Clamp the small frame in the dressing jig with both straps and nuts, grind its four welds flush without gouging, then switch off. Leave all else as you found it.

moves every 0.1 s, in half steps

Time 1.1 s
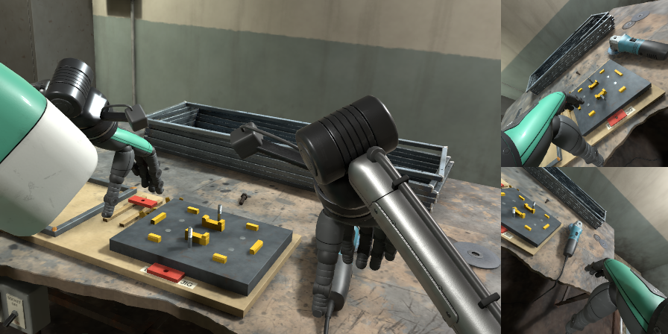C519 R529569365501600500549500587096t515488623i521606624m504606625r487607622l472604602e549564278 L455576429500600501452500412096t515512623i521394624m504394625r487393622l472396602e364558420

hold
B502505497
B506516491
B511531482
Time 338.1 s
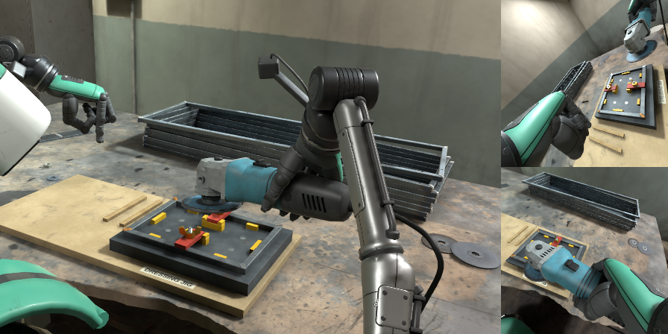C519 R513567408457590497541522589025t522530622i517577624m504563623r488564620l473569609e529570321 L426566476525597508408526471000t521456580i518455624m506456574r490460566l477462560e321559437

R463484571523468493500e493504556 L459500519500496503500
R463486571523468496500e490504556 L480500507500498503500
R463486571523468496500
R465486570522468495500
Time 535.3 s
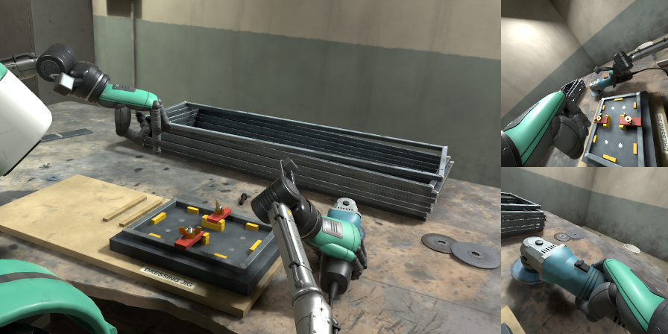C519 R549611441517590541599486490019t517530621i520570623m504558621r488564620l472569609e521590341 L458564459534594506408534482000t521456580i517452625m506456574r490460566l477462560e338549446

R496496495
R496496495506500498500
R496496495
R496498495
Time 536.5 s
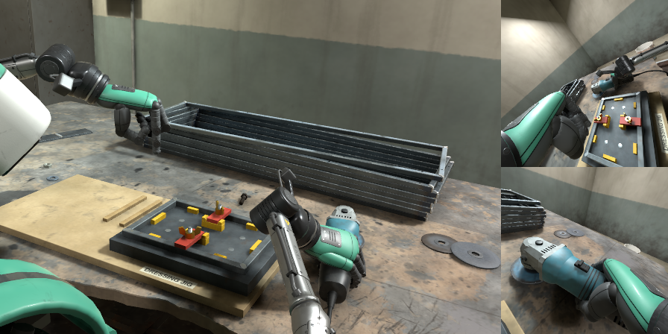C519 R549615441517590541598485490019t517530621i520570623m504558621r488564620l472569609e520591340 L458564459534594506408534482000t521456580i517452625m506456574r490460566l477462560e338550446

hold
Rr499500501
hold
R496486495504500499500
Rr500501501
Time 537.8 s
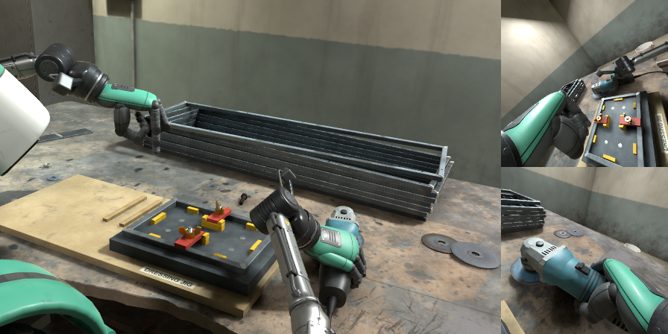C519 R549615441517590541598486490028t516524622i519574624m504561622r488564620l472571609e520591340 L458564459534594506408535482000t521456580i517452625m506456574r490460566l477462560e338549446

Rt500497500i500504500m500508500r500509501l500507500
Rt500489502i501513501m500516502r499521501l501512500
Rt500480502i502521501m500524502r499523501l500517500
Rt499475501i502520500m501531500r499523500l500517498
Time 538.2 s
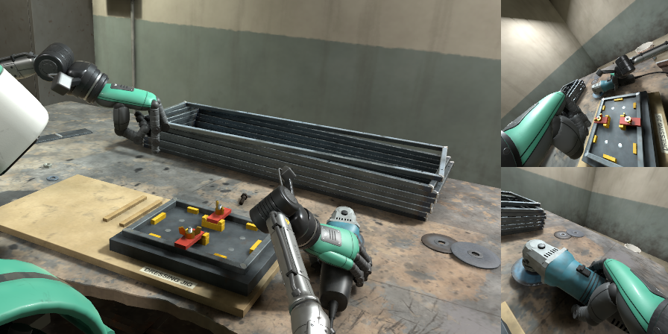C519 R549614441517589541598485490063t516509624i521591625m504582625r488586621l472587609e520591340 L458564459534594506408535482000t521456580i517452625m506456574r490460566l477462560e338549446

Rt499481501i501516500m500525500r500517500l500515496
Rt499491500i500507500m500512500r500510500
Ri500501500m500501501
Ri500496501l500501500
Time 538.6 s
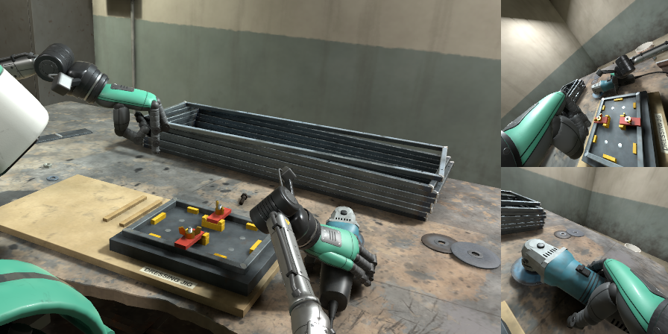C519 R549615441517589541598486490089t516496624i521601625m504599625r487599621l472599605e521591340 L458564459534594506408535482000t521456580i517452625m506456574r490460566l477462560e338549446

Rt499499500i500497500
hold
R499498498
R496484493
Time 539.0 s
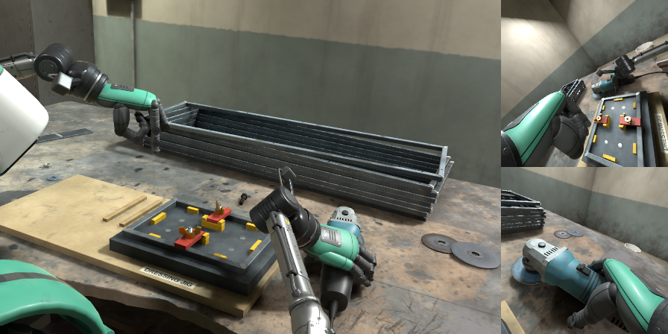C519 R548614441517590541598486490088t515495625i521598625m504598625r487599621l472599605e521591340 L458564459534594506408535482000t521456580i517452625m506456574r490460566l477462560e338549446

R494466487
R492450481
R489442478
R490436479
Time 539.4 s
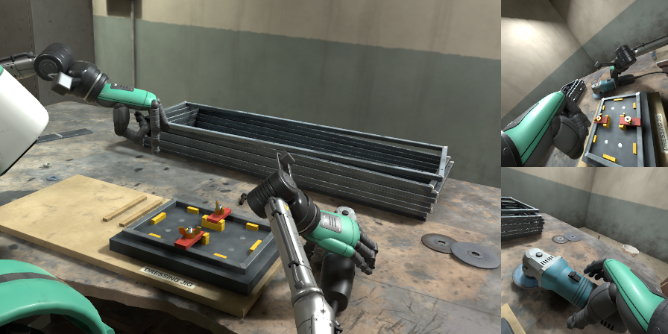C519 R547604437517589541598486490088t515495624i521598625m504598625r487599621l472598605e522589338 L458564459534594506408535483000t521456580i517452625m506456574r490460566l477462560e338549446

R493432482
R493422485e508466503
R495414488l500501500e508460509
R495418491e505464512
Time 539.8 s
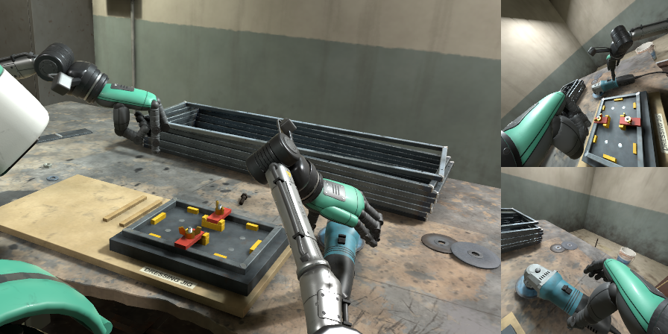C519 R546588434517589541598486490088t515495624i521598625m504598625r487599621l472598606e523583339 L458564459534594506408535482000t521456580i517452625m506456574r490460566l477462560e338550446

R496436493e500472513
R499462496
R499484498
hold
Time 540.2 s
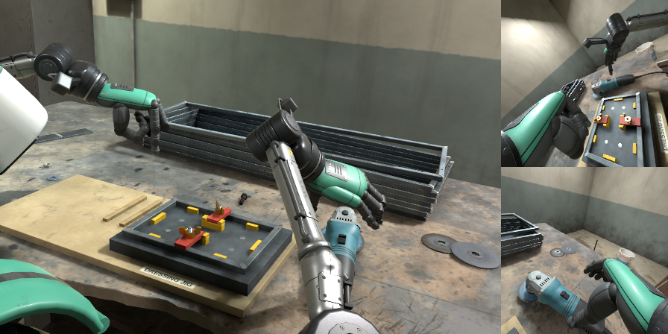C519 R545582433517589541598486490089t515495624i521598625m504598625r487599621l472598606e523579341 L458564459534594506408535482000t521456580i517452625m506456574r490460566l477462560e338549446

hold
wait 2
R500500500
R501502502
hold
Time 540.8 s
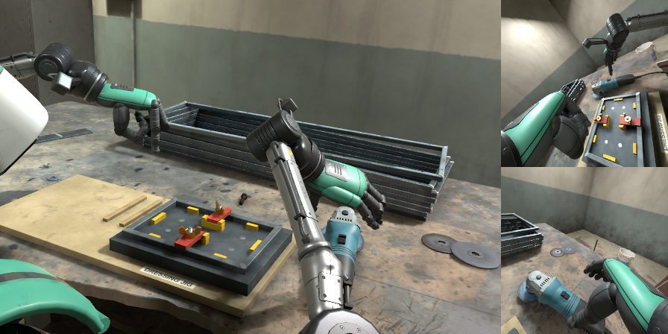C519 R545582434517589541598486490089t515495624i521598625m504598625r487599621l472598606e523579341 L458564459534594506408535482000t521456580i517452625m506456574r490460566l477462560e338549446

hold
hold
hold
hold
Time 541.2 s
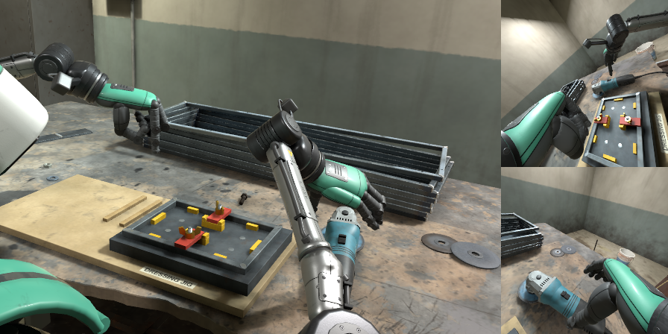C519 R545582434517589541598486490089t515495624i521598625m504598625r487599621l472598606e523579341 L458564459534594506408535482000t521456580i517452625m506456574r490460566l477462560e338549446

hold
hold
hold
hold
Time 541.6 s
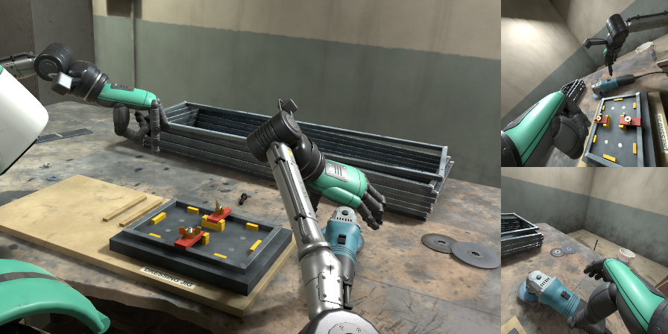C519 R545582434517589541598486490089t515495624i521598625m504598625r487599621l472598606e523579341 L458564459534594506408535482000t521456580i517452625m506456574r490460566l477462560e338549446

done
